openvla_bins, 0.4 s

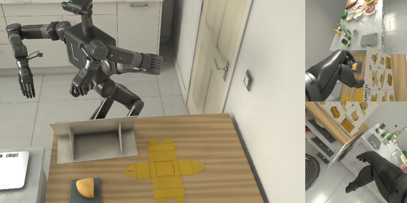R -702 -72 1986, -5 72 69, 34 66 -67, 96, tips 15 -12 123, 21 106 124, 4 106 125, -13 107 122, -28 104 102. L -312 -42 1544, 2 66 75, 72 -53 45, 42, tips 15 -5 123, 15 -80 113, 6 -44 74, -10 -40 66, -21 -39 60. Base. Camera 1466, 5 -73 -69

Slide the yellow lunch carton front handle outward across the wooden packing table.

128 128 128 128 128 128 255 128 128 128 128 128 128 128 128 128 128 128 128 128 128 128 193 161 131 142 139 122 78 128 122 124 129 131 127 128 128 127 128 128 127 128 128 127 128 128 128
